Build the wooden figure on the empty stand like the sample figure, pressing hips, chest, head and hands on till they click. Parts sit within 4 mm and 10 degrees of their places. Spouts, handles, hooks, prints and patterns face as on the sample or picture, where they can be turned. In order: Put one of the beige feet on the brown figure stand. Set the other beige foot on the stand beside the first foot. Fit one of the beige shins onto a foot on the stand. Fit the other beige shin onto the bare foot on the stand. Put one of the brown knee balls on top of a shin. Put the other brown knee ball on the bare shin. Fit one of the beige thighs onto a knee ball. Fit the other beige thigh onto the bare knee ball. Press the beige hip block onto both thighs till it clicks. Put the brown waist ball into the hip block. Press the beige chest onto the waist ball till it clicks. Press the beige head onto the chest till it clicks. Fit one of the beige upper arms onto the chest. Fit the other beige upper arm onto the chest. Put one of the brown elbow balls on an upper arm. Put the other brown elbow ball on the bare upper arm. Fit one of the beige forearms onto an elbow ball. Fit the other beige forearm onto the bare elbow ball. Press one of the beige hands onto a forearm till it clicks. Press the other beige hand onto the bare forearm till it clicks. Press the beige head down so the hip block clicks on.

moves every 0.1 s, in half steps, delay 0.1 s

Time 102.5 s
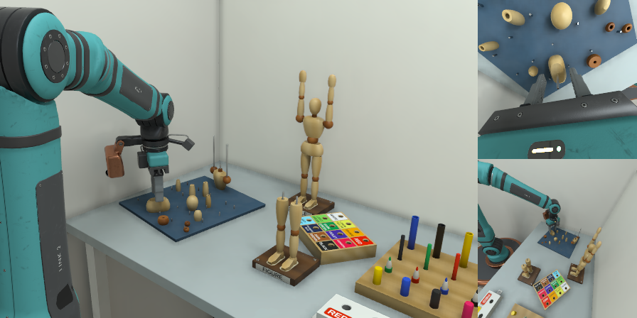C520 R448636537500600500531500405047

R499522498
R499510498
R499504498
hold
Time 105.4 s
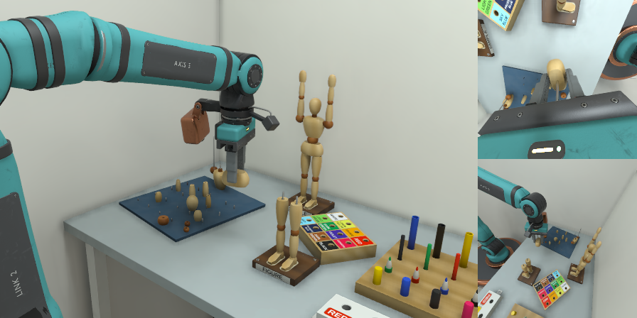C520 R504601493499600501458501409033

R596456423497540499500
R593462426497534499500
R587470433499526498500
R568484445499516498500
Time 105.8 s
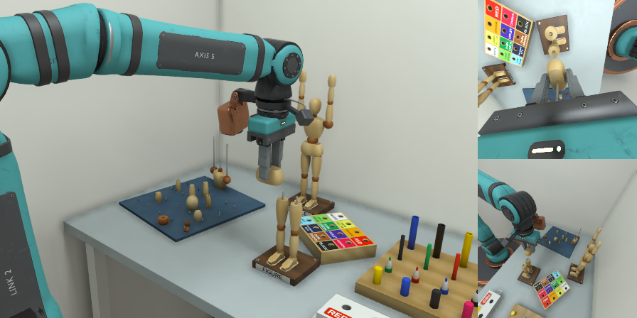C520 R521594479499600501439500421033

R547502463
R525514481
R510518492
R501514497
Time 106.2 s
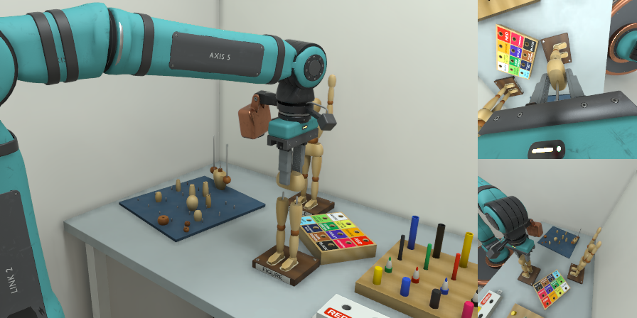C520 R528595474500600500437500423033

R497508499
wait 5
R498498501
hold
hold
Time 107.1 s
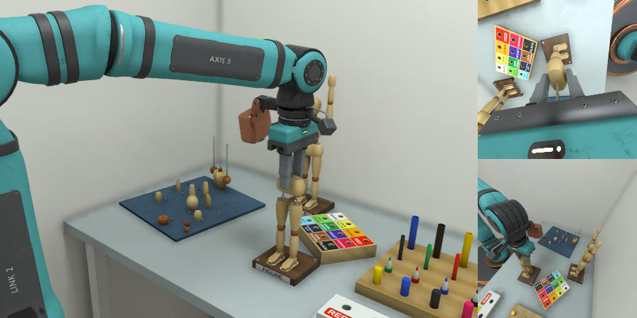C520 R528597474500600500437500423033

R497498499
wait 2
R497504499
R497510499500498500500
R497516499
R497518499
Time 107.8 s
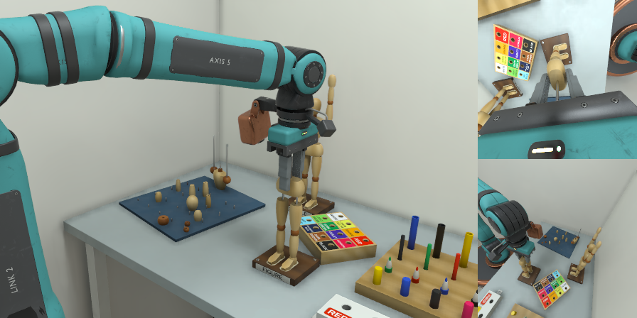C520 R528598475500600500437500422033

R497520499
R498518501
R498510501
R497504499
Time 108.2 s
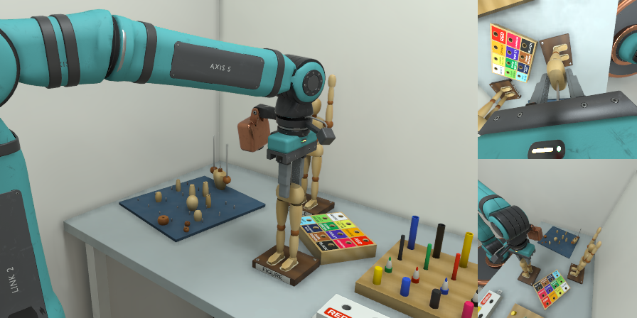C520 R528602475500600500437500422033

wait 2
R497504499
R498508501
R498510501
R500512500
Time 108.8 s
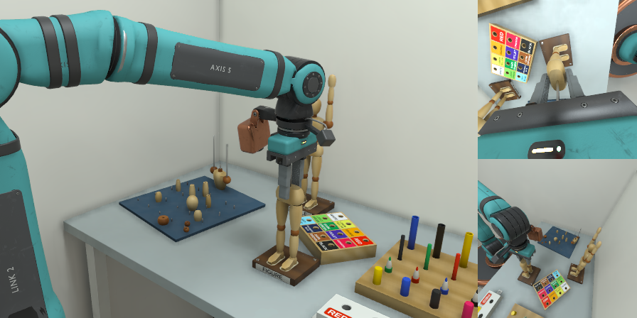C520 R528602475500600500437500422033

hold
R498512501
hold
hold
R497506499
R497500499
R497498499
R497496499
R497494499
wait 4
R497494499500500500510
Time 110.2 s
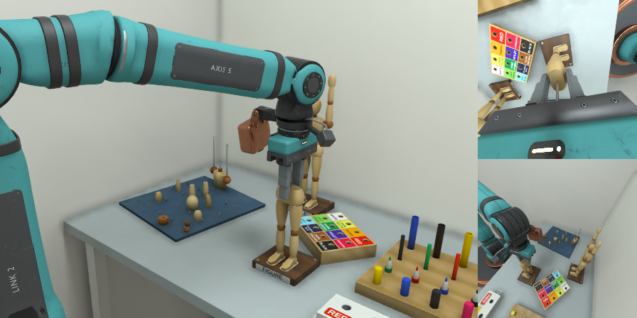C520 R528602475500600500437500422033

R497494499500500500509
hold
hold
R498490501
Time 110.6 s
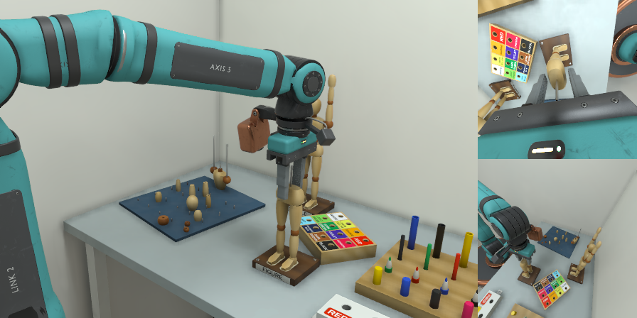C520 R528602474500600500437500422042

R497476499
R496464499
R494460502
R480470511500498500500
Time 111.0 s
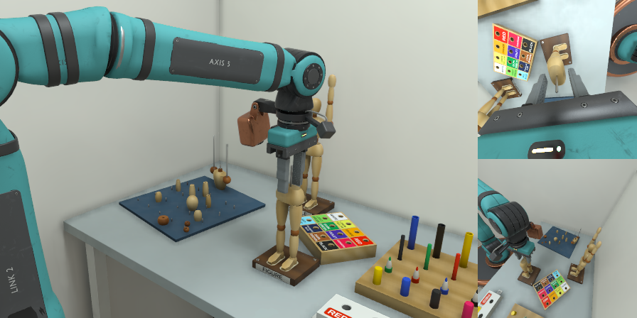C520 R527597475500600500437500422042

R459490522
R432510538500492500500
R413526548500486500500
R403536556500482500500
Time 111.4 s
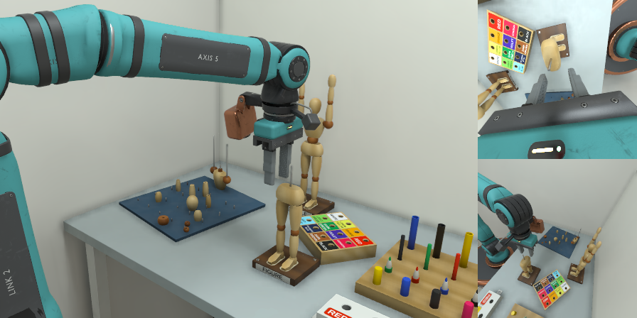C520 R519596480500600500440500420042

R397542558500480500500
R397546558500478500500
R397548558503478501500
R399548557503478501500
